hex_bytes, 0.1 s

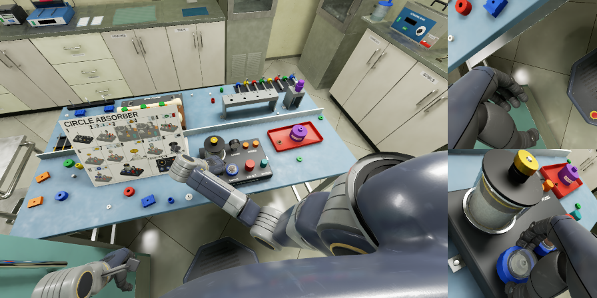R -46 664 324, -1 100 1, 75 0 66, 49, tips 14 15 124, 24 78 125, 6 78 125, -10 42 56, -22 42 51. L -278 645 -30, 15 88 -44, 28 -47 -84, 40, tips 15 -19 124, 21 -74 125, 4 -74 126, -12 -75 122, -27 -77 109. Base. Head -18 56. Camera 738, 0 83 55, 100 0 0

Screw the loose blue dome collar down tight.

7FD8017FC8017F982C7B68027E48008028298018008288008008008008008008007FD7FB7FF80080080094A800800800800800800800800800800800800800800800800800800800800
